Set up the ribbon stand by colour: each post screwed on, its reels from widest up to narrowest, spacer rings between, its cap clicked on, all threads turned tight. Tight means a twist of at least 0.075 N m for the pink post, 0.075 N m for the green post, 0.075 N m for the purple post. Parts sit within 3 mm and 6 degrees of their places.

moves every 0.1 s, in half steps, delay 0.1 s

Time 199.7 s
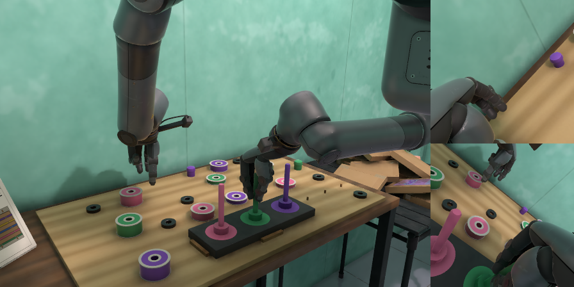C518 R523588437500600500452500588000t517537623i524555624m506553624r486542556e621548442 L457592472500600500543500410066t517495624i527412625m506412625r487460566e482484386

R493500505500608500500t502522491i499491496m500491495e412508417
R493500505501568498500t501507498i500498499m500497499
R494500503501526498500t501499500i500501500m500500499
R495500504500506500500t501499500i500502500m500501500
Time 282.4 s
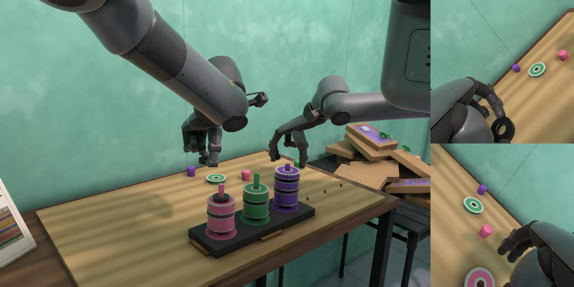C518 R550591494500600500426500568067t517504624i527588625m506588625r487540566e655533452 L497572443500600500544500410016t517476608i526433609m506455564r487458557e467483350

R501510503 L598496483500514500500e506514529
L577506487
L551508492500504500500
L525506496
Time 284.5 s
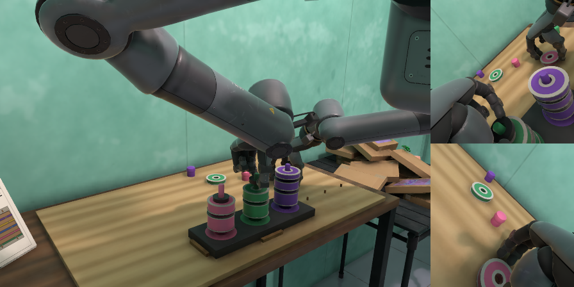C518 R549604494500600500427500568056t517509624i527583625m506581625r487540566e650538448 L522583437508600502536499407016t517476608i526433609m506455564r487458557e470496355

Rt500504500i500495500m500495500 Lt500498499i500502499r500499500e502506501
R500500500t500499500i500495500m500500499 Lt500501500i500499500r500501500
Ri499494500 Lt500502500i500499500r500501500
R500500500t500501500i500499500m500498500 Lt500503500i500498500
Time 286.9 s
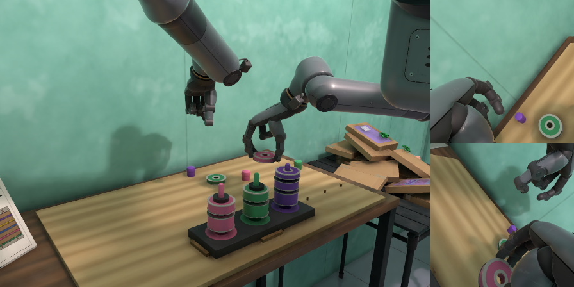C518 R528575467500600500414500552049t516511624i526576624m506577625r487542557e639539453 L490562488501600500533499406026t517483608i527425609m506456574r487460566e480479383

R438456416498480499500 L469512549
R434472414500482500500e425506503 L484510523
R432486410500482500500e422504494
R434498411500484500500e424506484
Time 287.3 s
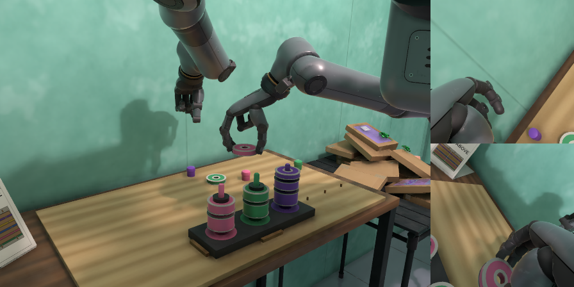C518 R515566449500600500408500538049t517511623i526576624m506577625r486543556e623540454 L483564500501600500533500406026t517483608i527425609m506456574r487460566e488482392

R438506416499488502500e430506478 L499502497
R452510435499492502500
R468508456
R485504478
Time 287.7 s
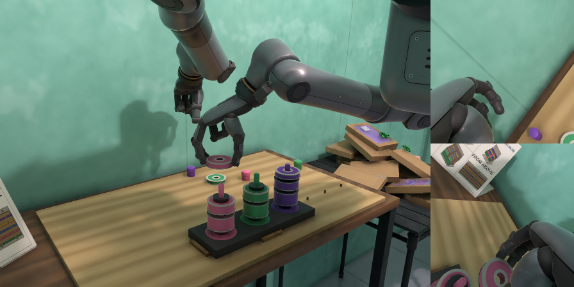C518 R501566431500600500404500529049t517511623i526576624m506577625r486543556e608541450 L483564499500600500533500406026t517483608i527425609m506456574r487460566e488483392

R497500494
hold
hold
R509506489
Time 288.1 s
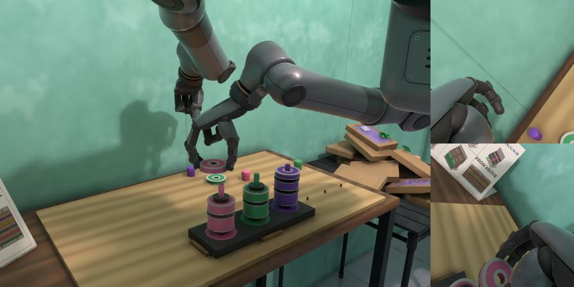C518 R499567428500600500404500529049t517511623i526576624m506577625r486543556e606541449 L483564499500600500533500406026t517483608i527425609m506456574r487460566e488483392

R515514478
R517518475
R515516478
R510516487t500514499
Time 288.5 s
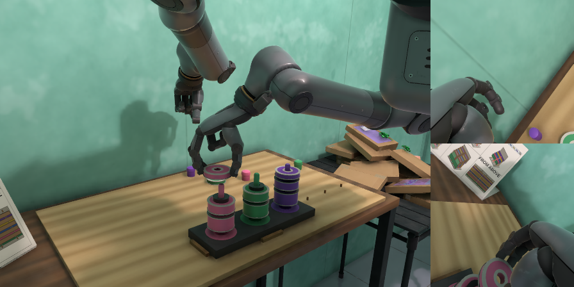C518 R502569424500600500404500529049t517511623i526576624m506577625r486543556e608543447 L483564499500600500533500406026t517483608i527425609m506456574r487460566e488483392

R505518496
R500516500
R499514502
R500514500
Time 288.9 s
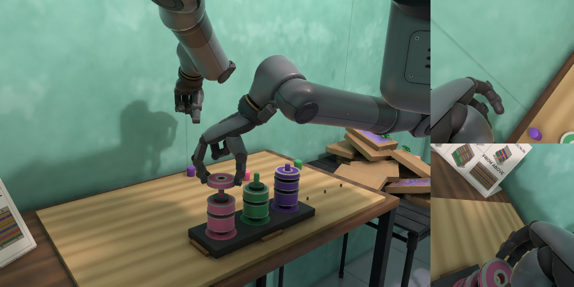C518 R503573423500600500404500529049t516511623i526576624m506577625r486543556e610544446 L483564499500600500533500406026t517483608i527425609m506456574r487460566e488483392

R500518500
R500522500
R500522500
R500520500
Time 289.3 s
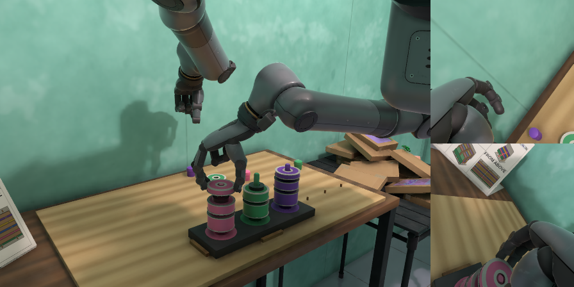C518 R503577423500600500404500529049t516511623i526576624m506577624r486543556e610544445 L483564499500600500533500406026t517483608i527425609m506456574r487460566e488483392

R500514500t501511500i500496500m500494499
Rt500504500i500499500m500498500
Rt500499500i500501500m500501500
Rt500499500i500501500m500501500
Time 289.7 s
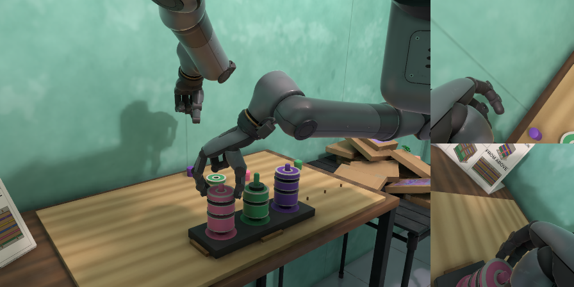C518 R503579422500600500404500529050t516510624i526576625m506577625r486543556e611545445 L483564499500600500533500406026t517483608i527425609m506456574r487460566e488483392

Rt500498500i500502500m500502500
R500500500t500498500i500503500m500503500
Rt500495500i501507500m500507500r500499502
R500498500t500495500i501510500m500509500r500499505
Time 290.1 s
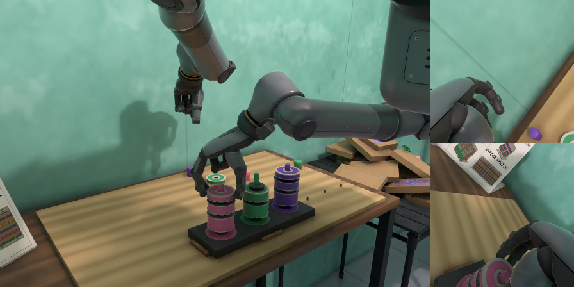C518 R503580423500600500404500529054t516508624i526578625m506579625r486543556e611545445 L483564499500600500533500406026t517483608i527425609m506456574r487460566e488483392

Rt501498500r500497506
Rm500504500r500498506
R500486500r500499505
R502462501r500500504
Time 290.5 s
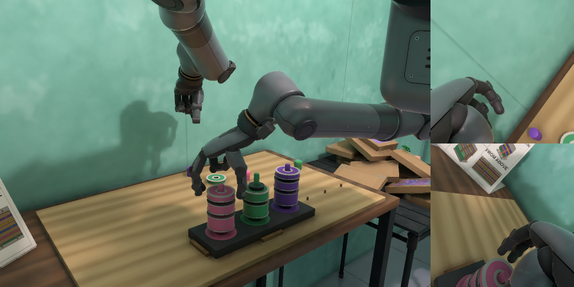C518 R503580423500600500404500529067t517504624i527588625m506588625r487540562e611545445 L483564499500600500533500406026t517483608i527425609m506456574r487460566e488483392

R514444515
R535440539e526486531
R556452560500504500500e551484536
R570474575500508500500
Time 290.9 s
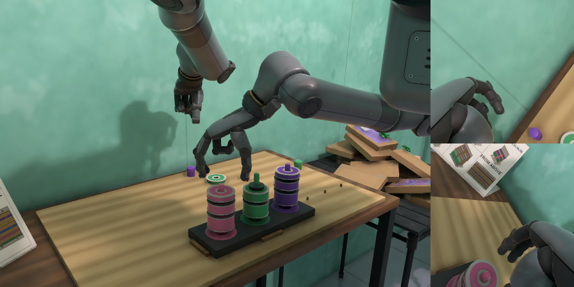C518 R506569427500600500404500529067t517504624i527588625m506588625r487540566e613543449 L483564499500600500533500406026t517483608i527425609m506456574r487460566e488483392

R576492581500510500500t500506500i499494500m500494500
R575498582501512498500t500512500i499488500m500489500
R573498581501514498500t500512500i499488500m500488500
R573498581500516500500t500506500i500498500m500497500
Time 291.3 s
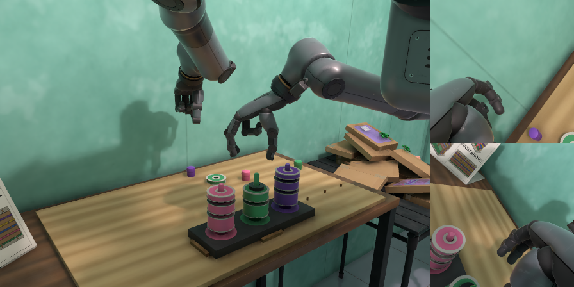C518 R522566444500600500407500536057t517510624i527583625m506583625r487540566e631540453 L483564499500600500533500406026t517483608i527425609m506456574r487460566e488483392

R568500586498518499500t500503500i500499500m500498500
R557500593501518498500t500499500i500498500m500497500
R539498601501518498500t500503500i500495500m500495500e538470515
R522498605501518498500t500501500i500499500m500499500e516474521
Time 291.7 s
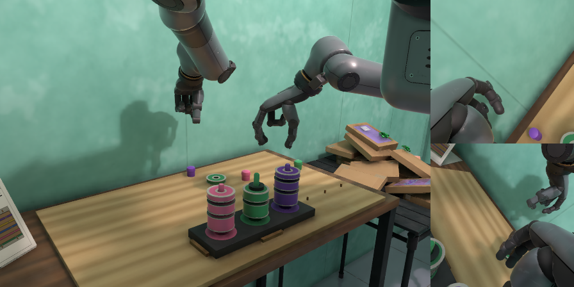C518 R537565463500600500412500547044t517516624i526577625m506577625r487540566e647535454 L483564499500600500533500406026t517483608i527425609m506456574r487460566e488483392

R508496611500518500500t500508499i500497499m500497499r500500499e499482522 L503510499
R499496610500516500500t499500500i500499500m500499500r500500501e484486523 L514528499
R493496609500516500500t500504500i500497500m500497500r500501500e476486525 L529552498
R493496609502514501500t500499500i500500501m500501500r500500501 L540574498
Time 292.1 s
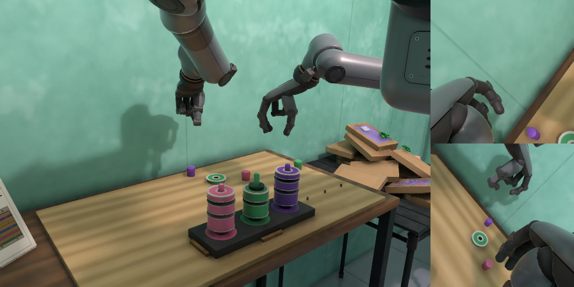C518 R540565487500600499419501559036t517521623i526574624m506573624r487540566e648530459 L484567499500600500533500406026t517483608i527425609m506456574r487460566e489484392

R493498595503510499500m500501500 L547586499
R496498571503506499500 L549590498
R498498543502504501500 L543578497
R500498516 L532556497e529538505
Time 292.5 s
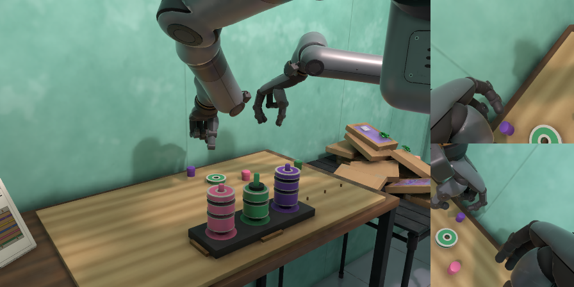C518 R538564508501600500424501565037t517520623i526574625m506574624r487540567e642527464 L494585499500600500533499406026t517483608i527425609m506456574r487460566e495497395

L518532497e518520506
L508514498
hold
hold
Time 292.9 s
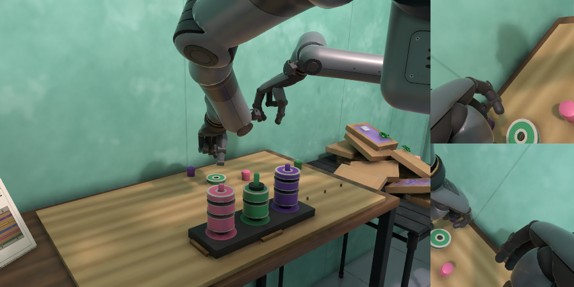C518 R538564510500600500424500566037t517520623i526574625m506574624r487540567e642527465 L499594498500600500533500406026t517483608i527425609m506456574r487460566e499502396

R500500500
Lt500502504i500496505m500500505
Lt500509511i501487513m500495523
Lt500520514i502476514m500471543
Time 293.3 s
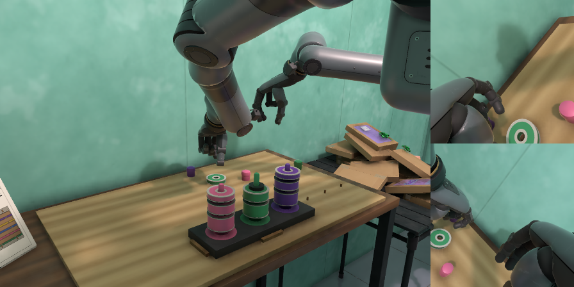C518 R538564510500600500424500566037t517520623i526574625m506574624r487540567e642527465 L499594498500600500533500406028t517484610i527422613m506456578r487460566e499502396

Lt500524510i502475507m500448542
Lt501520503i501485501m500448525
Lm500463507
Lt500505499i500498500m500482500
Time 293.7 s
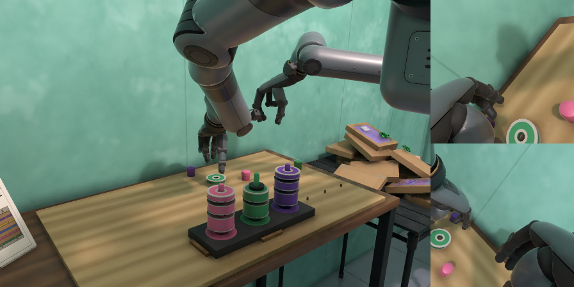C518 R538564510500600500424500566037t517520623i526574625m506574624r487540567e642527465 L499594498500600500533500406092t517510622i529395623m506405625r487460566e499502396

hold
Lt500501500m500497500
hold
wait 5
L501504503t500489502i500504501m500505500
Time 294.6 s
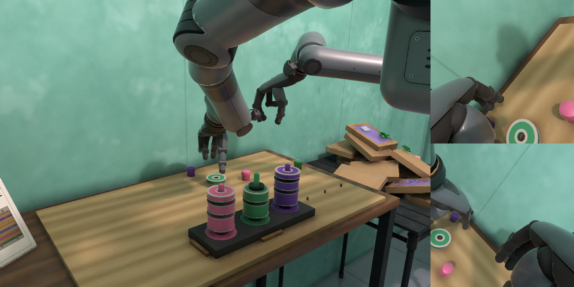C518 R538564510500600500424500566037t517520623i526574625m506574624r487540567e642527465 L499594498500600500533500406096t517513622i529394623m506393625r487460566e499502396

L503508506t500483502i499509501m500510500
L506512506t500484501i499511501m500512500
L501516505t500495500i499512500m500512500
L503520506t500497500i500505500m500505500
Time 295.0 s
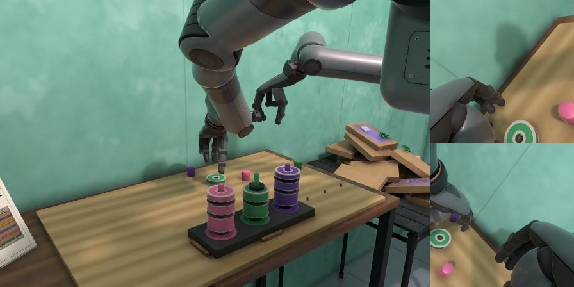C518 R538564510500600500424500566037t517520623i526574625m506574624r487540567e642527465 L499595499500600500533500406079t517498624i528403625m506402625r487460566e501504397

L501522505t500496500i500505500m500505500
L502528504t500492500i500505500m500505500
L502532501
L502528501t500495500i500505500m500505500
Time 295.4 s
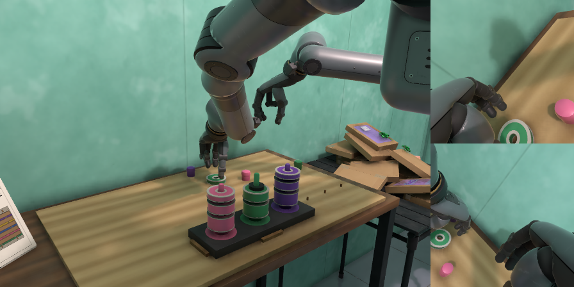C518 R538564510500600500424500566037t517520623i526574625m506574624r487540567e642527465 L500600500500600500533500406066t517493624i527411625m506410625r487460566e507509398

L500522500t500496500i500505500m500505500
L500512500t500496500i500505500m500505500
Lt500496500i500505500m500505500
Lt500497500i500505500m500505500
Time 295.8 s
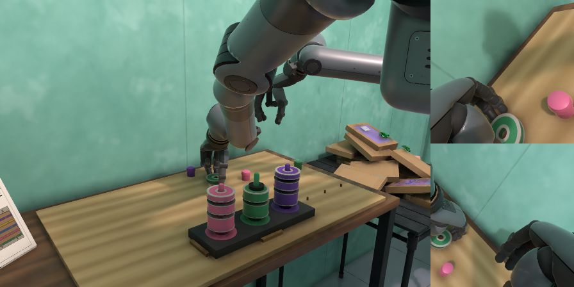C518 R538564510500600500424500566037t517520623i526574625m506574624r487540567e642527465 L500605500500600500533500406054t517487624i527417625m506416625r487460566e514513399

Lt500501500i500505500m500501500
Lt500499500i500501500m500501500
Lt500493500i500502500m500503500r500500499
Lt501487499i500503500m500505499r500500497
Lt501486498i500505499m500506498
